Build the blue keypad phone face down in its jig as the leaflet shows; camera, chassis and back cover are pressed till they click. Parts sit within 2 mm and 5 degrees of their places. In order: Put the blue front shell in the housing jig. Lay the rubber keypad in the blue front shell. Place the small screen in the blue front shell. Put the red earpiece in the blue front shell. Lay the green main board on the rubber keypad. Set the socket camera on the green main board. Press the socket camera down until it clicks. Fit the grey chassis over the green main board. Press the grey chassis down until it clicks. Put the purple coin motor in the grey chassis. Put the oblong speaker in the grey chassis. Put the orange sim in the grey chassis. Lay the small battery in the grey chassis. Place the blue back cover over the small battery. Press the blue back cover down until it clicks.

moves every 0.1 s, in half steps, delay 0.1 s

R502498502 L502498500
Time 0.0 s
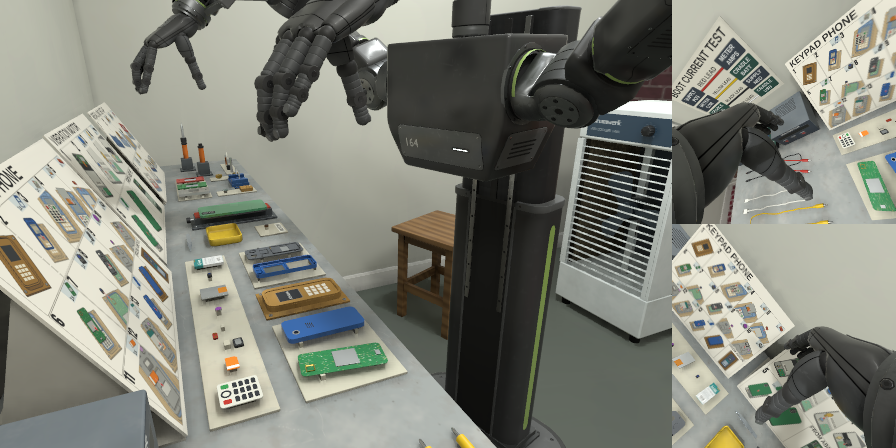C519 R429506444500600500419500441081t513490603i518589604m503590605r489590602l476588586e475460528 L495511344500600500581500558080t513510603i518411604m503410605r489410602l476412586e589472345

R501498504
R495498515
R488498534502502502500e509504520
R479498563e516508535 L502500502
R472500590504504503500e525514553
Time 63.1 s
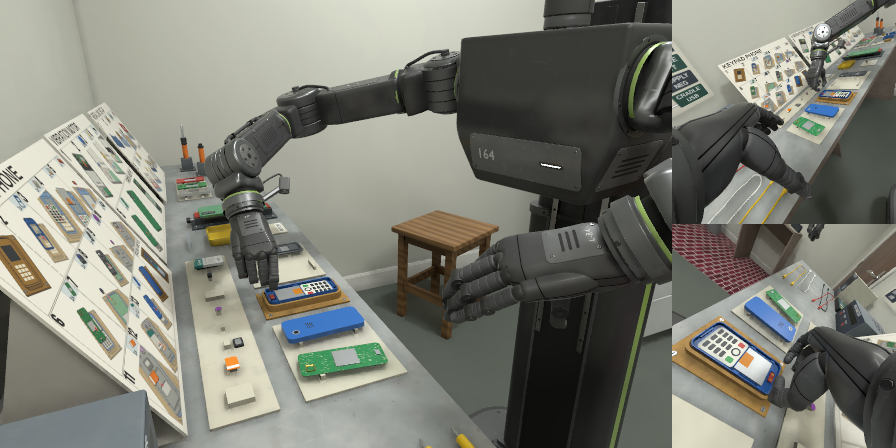C519 R471580399506600502534500406011t515523590i514556591m505536562r491534555l482533550e481523488 L537554335487591540597521485080t513510603i518411604m503410605r489410602l476412586e638510303

R526486470502542502500e496478499
R534490459502556502500t499496500
R542496449502568502500
R547498443502574502500
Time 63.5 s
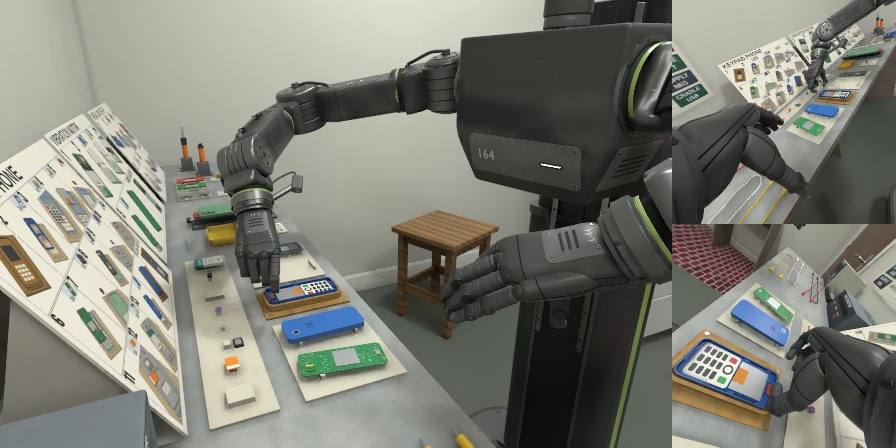C519 R473578395506600502516501401024t514514591i513565592m505536562r491534555l482533550e481521488 L537554335487591540597521485080t513510603i518411604m503410605r489410602l476412586e638510303

R549498440499578504500
R550496438499582504500
R548496435497584504500
R548496435497584504500
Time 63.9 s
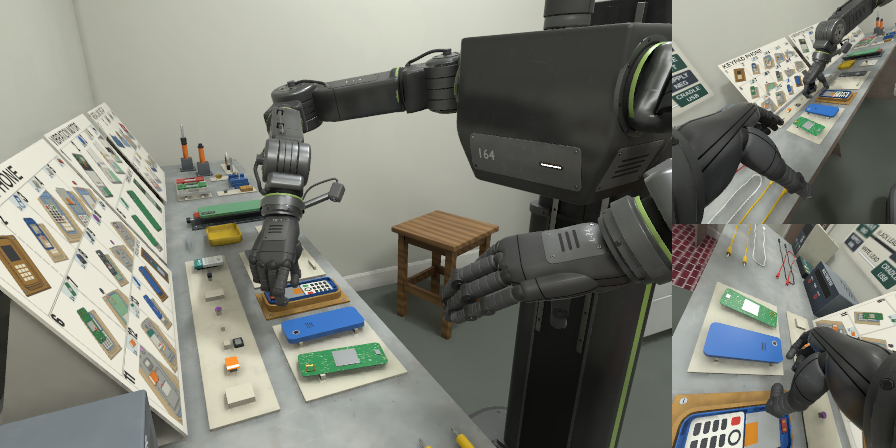C519 R481579386505600502476503403024t513514591i513565592m505536562r491534555l482533550e479520482 L537554335487591540597521485080t513510603i518411604m503410605r489410602l476412586e638510303

R548496435499584506500
R548498437499584506500e499516370
R550500436501584504500e501470346
R550504438501582504500e509406325
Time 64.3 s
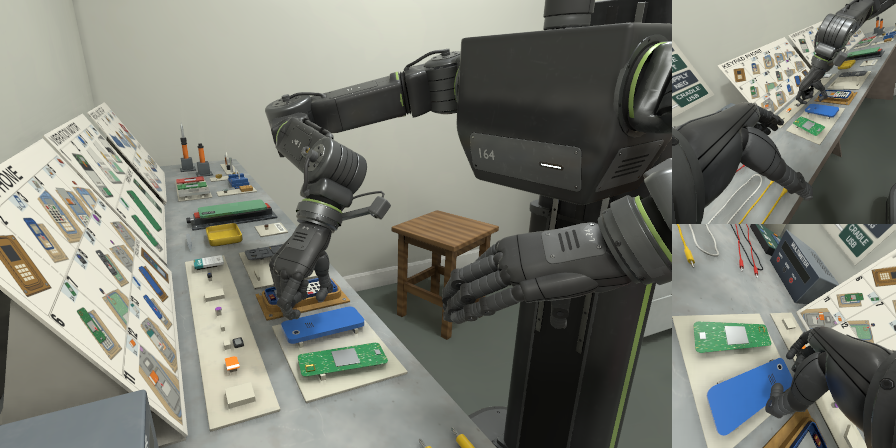C519 R488578376503600500435502424024t513514591i513565592m505536562r491534555l482533550e478526466 L537554335487591540597521485080t513510603i518411604m503410605r489410602l476412586e638510303

R545508443501576504500e524372319
R535508451503570507500e544370331
R525506462501558506500e553396363
R519504471501546504500e551428397
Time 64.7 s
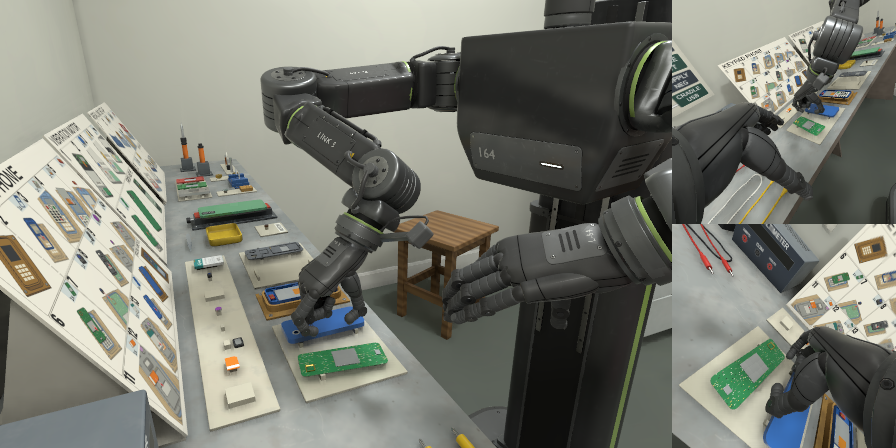C519 R496580366502600500410502457024t513514591i513565592m505536562r491534555l482533550e480511439 L537554335487591540597521485080t513510603i518411604m503410605r489410602l476412586e638510303

R515502482502532502500e541458428
R510502488502522500500e528474454
R507500495
hold
